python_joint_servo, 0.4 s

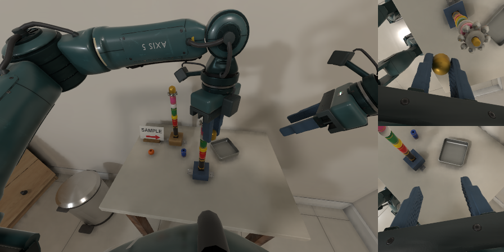R joints 61 66 -34 124 -83 84 -1, 416 -211 284, 35 48 -80, 81 -58 0, 57. L joints 106 13 -85 98 -71 97 139, 375 -15 268, -3 0 -100, 79 -61 -2, 24. Torso joints 313. Base. Camera 114 10 510, 76 9 -65, 12 -99 0
right.servo_j([1.064, 1.156, -0.592, 2.163, -1.447, 1.463, -0.012])
right.gripper.move(0.057)
left.servo_j([1.855, 0.232, -1.478, 1.708, -1.242, 1.685, 2.427])
left.gripper.move(0.024)
torso.move(0.313)
base.move(0.000, 0.000, 0.000)

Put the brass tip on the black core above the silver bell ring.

left.servo_j([1.918, 0.161, -1.466, 1.521, -1.231, 1.728, 2.453])
left.gripper.move(0.000)
